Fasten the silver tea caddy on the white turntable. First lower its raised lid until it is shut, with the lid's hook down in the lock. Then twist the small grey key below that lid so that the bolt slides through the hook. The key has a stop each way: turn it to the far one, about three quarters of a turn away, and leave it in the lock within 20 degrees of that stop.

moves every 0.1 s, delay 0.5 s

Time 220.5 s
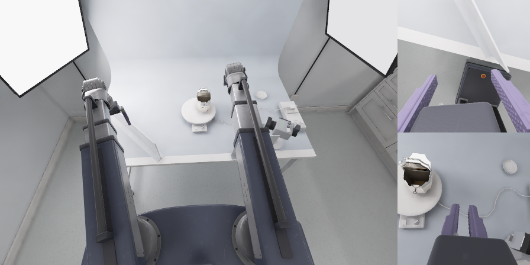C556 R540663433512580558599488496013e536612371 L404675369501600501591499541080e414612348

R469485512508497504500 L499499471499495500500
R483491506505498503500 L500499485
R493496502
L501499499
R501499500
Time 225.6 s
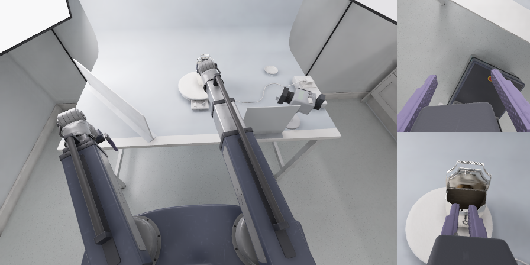C556 R507648451498557582600500502013e514612375 L399675334500600500582500557080e413612313

R500500521500499500500
R500500518
R500500513500500500500
R500499508500500500497
R500499504
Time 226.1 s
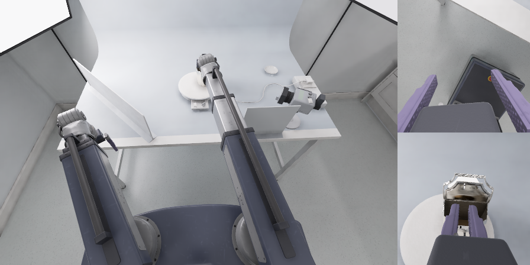C556 R506649461498559581600500502013e513612386 L399675334500600500582500557080e413612313

hold
R501499500500500500497
hold
R501499499500500500497
hold
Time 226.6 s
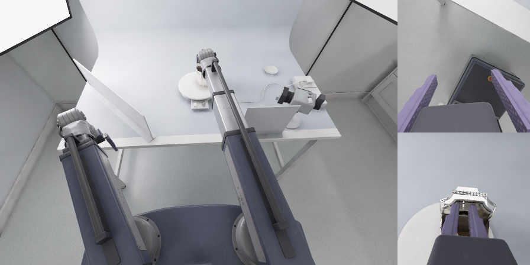C556 R506649470498559580600500503013e513612395 L399675334500600500582500557080e413612313

hold
hold
hold
R501499498500500500509
R501500496
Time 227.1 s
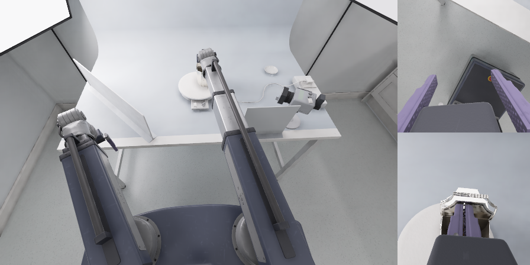C556 R506649470498559580600500503002e513612395 L399675334500600500582500557080e413612313

R501501494499500500500
R501502491498500500500
R501504489498500500500
R501505488497500500500
R501507488496501500500
R501509488494501500500
R500510489494500500500
R500510490494500500500
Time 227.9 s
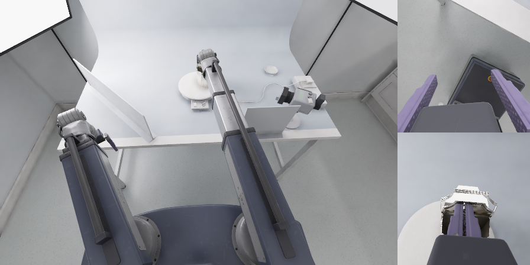C556 R506650468498560580600500503002e513612394 L399675334500600500582500557080e413612313

R501510491493500500524
R501509492494500500500
R501508492494500500500
R502507492495500500500
R503506493495500500500
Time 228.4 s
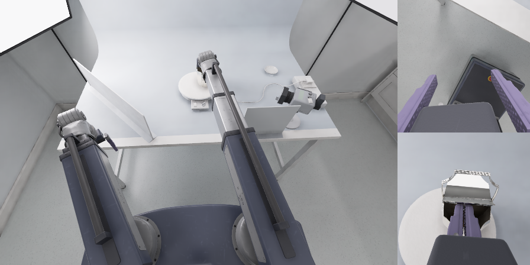C556 R506654462498566575600500503002e513612391 L399675334500600500582500557080e413612313

R504506494495500500500
R503506495495500500500
R503505495496500500500
R503504496497500500500
R502503497497500500500
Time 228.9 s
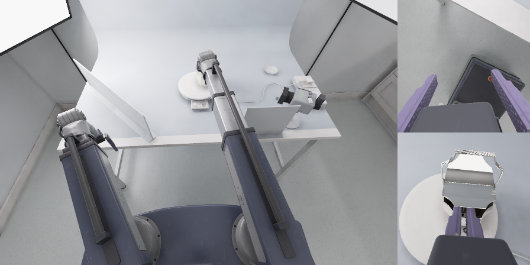C556 R507658458498574568600500503011e513612391 L399675334500600500582500557080e413612313

R501502498
R500501497499500500500
R501500496
R501497495502503502500
R501493495505507505500
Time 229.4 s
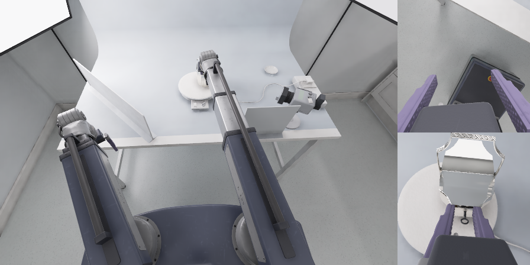C556 R508661455498579562600500503026e515612392 L399675334500600500582500557080e413612313

R500487493509512510500
R500481491512517516500
R501476490515521521500
R501473490516523525500
R501470491516523528500
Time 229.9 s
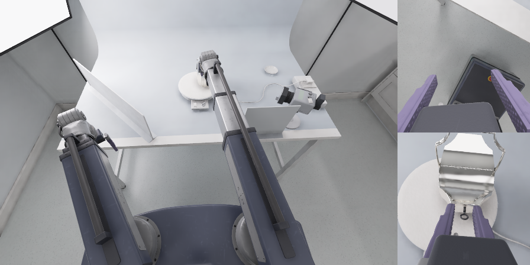C556 R508662454498579561600501502026e515612391 L399675334500600500582500557080e413612313

R501469492517522531500
R501466493517521534500
R500464493517520536500
R500464494517517537500
R500464495517514536500
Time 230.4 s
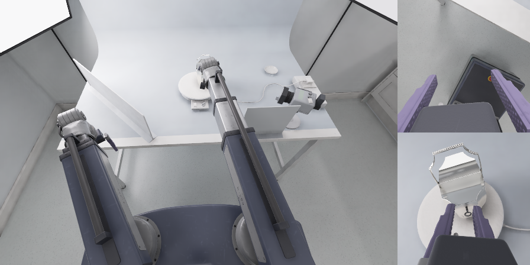C556 R509653450498565576591532475026e515612378 L399675334500600500582500557080e413612313

R501466496516512534500
R501468496514509532500
R501471497513507528500
R501477498510504522500
R500484499507502515500
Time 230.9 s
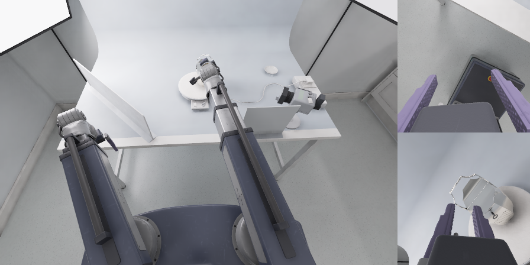C556 R509637446497539592545583466026e516612364 L399675334500600500582500557080e413612313

R501492500
hold
hold
hold
R501501500 L500502500
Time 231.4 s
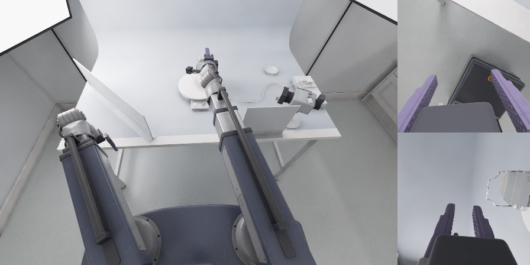C556 R509622444497516599493598484026e517612358 L399675334500600500582500557080e413612313

R501506500500500501500e499508500 L500507500e500508500
R500513500e499514500 L500513500e500514500
R500519500e499519500 L500519500e500519500
R500525500e499523500 L500525500e500523500
R501530500e499524501 L501530500e500524500
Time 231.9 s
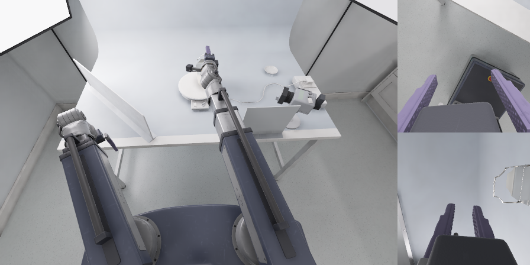C556 R509621444497513599487598486026e517612358 L399675334500600500582500557080e413612313

R501529500e499524500 L501530500e500524500
R501527500e499524500 L501530500e500524500
R500525500e499524500 L500529500e500524500
R500526500e499523500 L500530500e500523500
R500526500e499524500 L500530499e500524500
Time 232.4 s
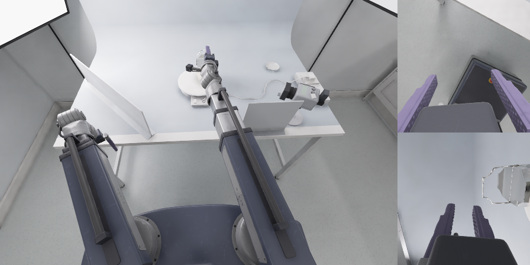C556 R509621444497514599486598486026e517611358 L399675334500600500582500557080e413611313

R501526499e499524500 L500530499e500524499
R501524499e499523500 L500529500e500523500
R500524500e499523500 L500529500e500523500
R500525500e499524501 L501529500e500524500
R500526500e499524500 L501530500e500524500
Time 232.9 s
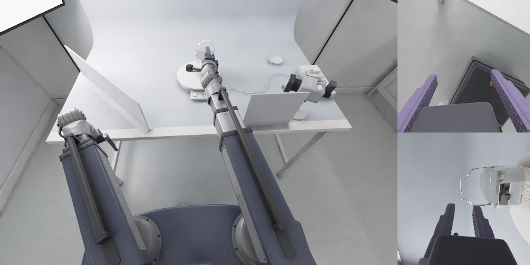C556 R509622444497515599486598485026e517611358 L399675334500600500582500557080e413611314

R501526500e499524500 L501529500e500524500
R501523500e499524500 L500526500e500524500
R501517500e499522499 L500521500e500522500
R500510500e499514499 L500513500e500514500
hold
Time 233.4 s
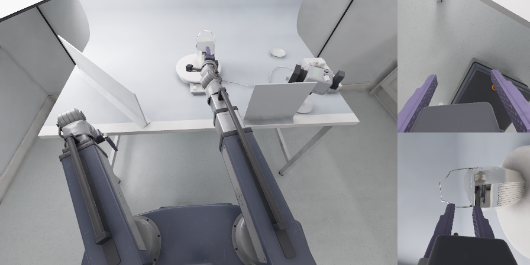C556 R509621444497515599486598485026e517611358 L399675334500600500582500557080e413611313

hold
hold
hold
R501500506500500500496
R501500513
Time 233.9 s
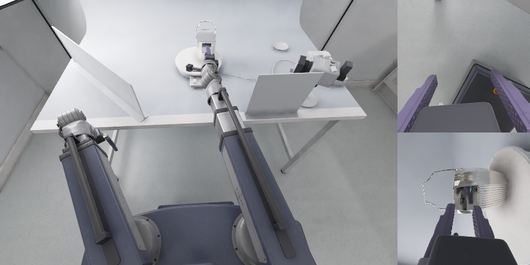C556 R509620444497513599486598487026e517612358 L399675334500600500582500557080e413612313

R501500517
R500499516
R500499513500500500496
R500499509
R501499504500500500496
R501499501
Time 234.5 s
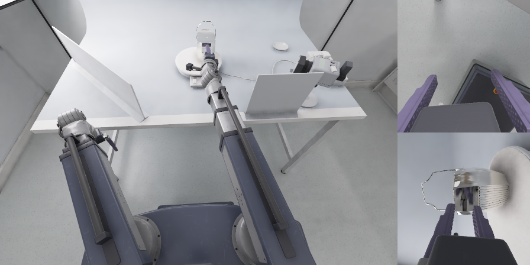C556 R509621447497513599486598486026e517612361 L399675334500600500582500557080e413612313

R501499500500500500496
hold
R500499500500500500497
hold
R500499500500500500497
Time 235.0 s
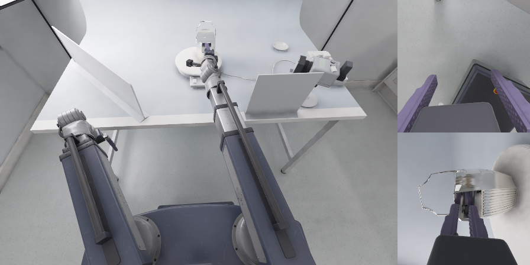C556 R509621453497513599487598486014e516612366 L399675334500600500582500557080e413612313

hold
hold
hold
hold
hold
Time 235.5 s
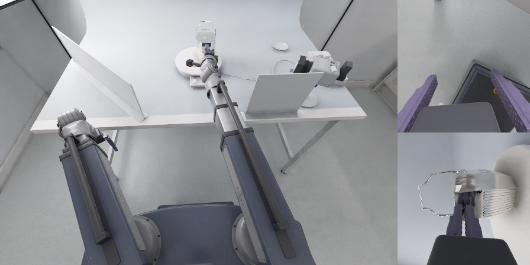C556 R509621453497513599487598486004e516612366 L399675334500600500582500557080e413612313

R500499500501498489500
R500499500501496475500
R501499500501494460500
R501498500502493449500
R501498500502492444500
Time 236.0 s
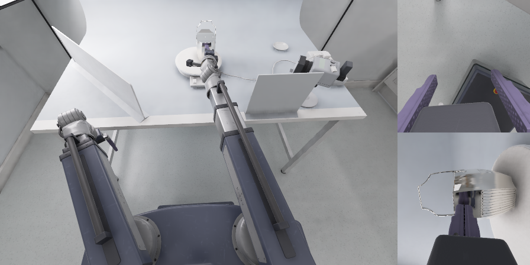C556 R509621453497514599487598486000e516612366 L399675334500600500582500557080e413612313

R500498499502492443500
R500499499502492443500
R500498500502492442500
R500498500502492441500
R501498500502492441500
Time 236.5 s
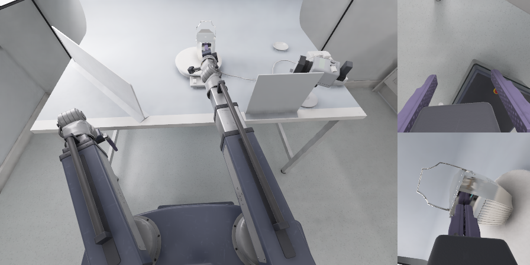C556 R509621453497514599536593488001e517612366 L399675334500600500582500557080e413612313

R500499500502492442500
R501499500502492443500
R500499500502492442500
R500499500502493442500
R500500500502493442500
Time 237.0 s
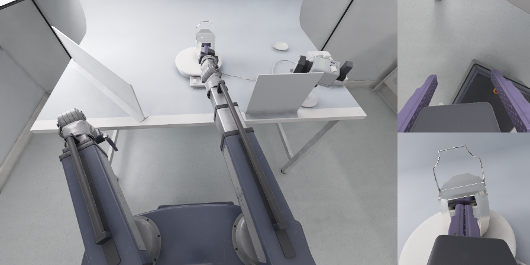C556 R509621453496514599598519501001e517612366 L399675334500600500582500557080e413612313

R501500500501492442500
R501500500501492442500
R501500500501493444500
R501501500501495457500
R501501500500496471500
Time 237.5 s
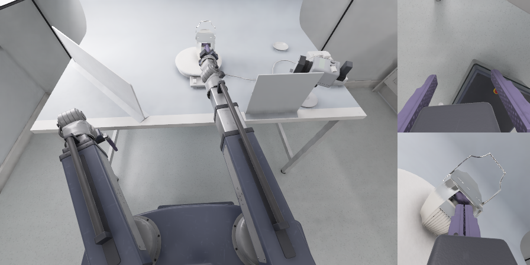C556 R509621453497513599567427512001e517612366 L399675334500600500582500557080e413612313

R501501500500497479500
R502501500500498481500
R502501500500498481500
R502501499500498479500
R502501499500496466500
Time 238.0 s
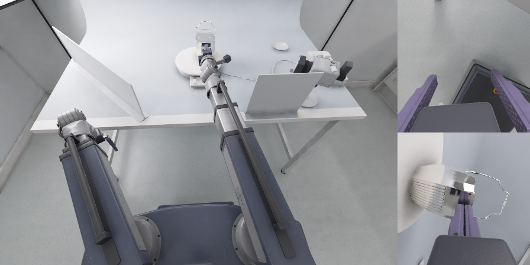C556 R509620453497513599479403512001e517612367 L399675334500600500582500557080e413612314

R501501499501494452500
R501501500501493445500
R502501500501493444500
R502501500501494449500
R502501500501495457500
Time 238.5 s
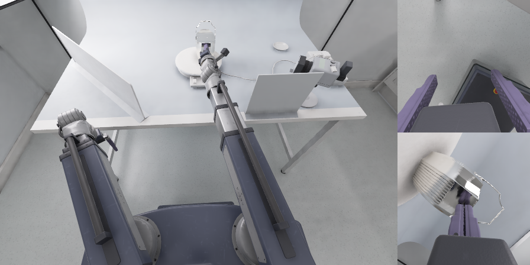C556 R509620453496513599446417509001e517612367 L399675334500600500582500557080e413612313

R501500500501496466500
R501500500501497472500
R500499500500501505500
R500499500500502515506
hold
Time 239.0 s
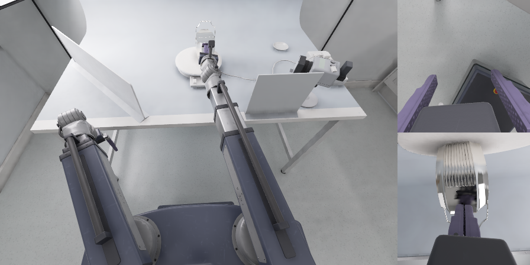C556 R509620453496513599401490498001e517612366 L399675334500600500582500557080e413612313

R501499500500500500490
hold
R501499500500500500519
hold
hold
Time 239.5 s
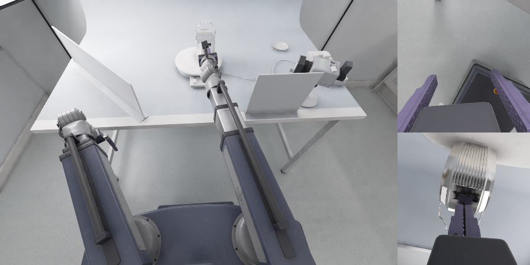C556 R508621453496513599401511495001e517612366 L399675334500600500582500557080e413612313

hold
hold
hold
R500499499500500500508
R501500496
